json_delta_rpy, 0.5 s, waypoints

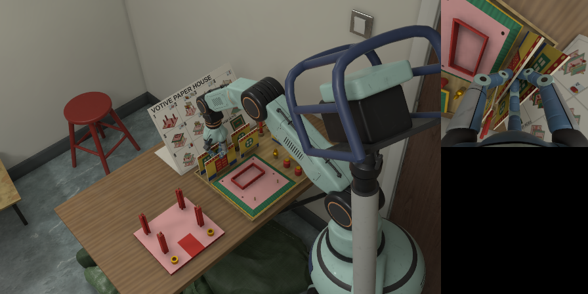R 508 -332 101, -4 2 -100, 87 -50 -4, 8, tips 0 -12 147, 10 6 147, -11 7 147. Base. Camera -25 841 1376, 29 -66 -69, -94 -32 -10

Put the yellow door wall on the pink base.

{"arm": {"position": {"x": 0.0, "y": 0.4, "z": 12.8}, "grip": 0.00, "thumb": {"thumb_x": 0.0, "thumb_y": 5.6, "thumb_z": -3.4}, "index": {"index_x": -7.8, "index_y": -5.0, "index_z": -5.0}, "middle": {"middle_x": 11.6, "middle_y": -6.9, "middle_z": -4.6}}}
